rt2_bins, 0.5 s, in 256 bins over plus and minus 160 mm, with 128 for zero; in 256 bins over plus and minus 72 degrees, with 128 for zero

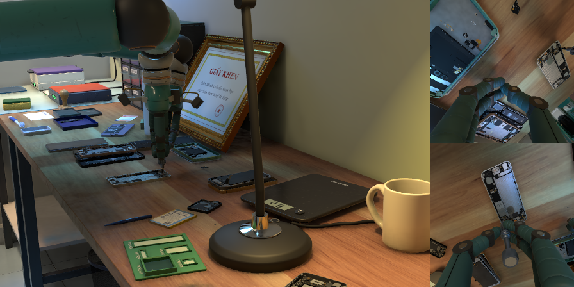R 507 -98 64, 0 0 -100, 34 94 0, 3, tips 0 -10 145, 12 9 146, -12 12 146. L 563 42 38, -28 -12 -95, -70 -65 29, 0, tips 0 6 145, 12 -4 146, -12 -3 146. Base. Camera 71 -1256 391, 43 87 -25, 90 -45 -2

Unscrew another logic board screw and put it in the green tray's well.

0 129 127 128 128 128 128 255 128 123 131 128 132 130 128 132 130 128 128 128 128 128 128 255 128 128 128 128 128 128 128 128 128 128 128 128
